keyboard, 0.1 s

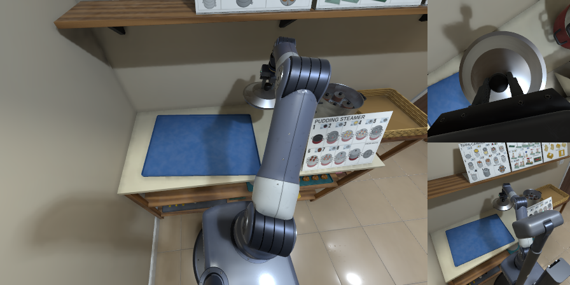R 277 497 710, 4 96 29, 99 0 -14, 37. Base. Head -6 54. Camera 1593, 0 81 58, 100 0 0

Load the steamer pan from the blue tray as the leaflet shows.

> d2 r1 x37
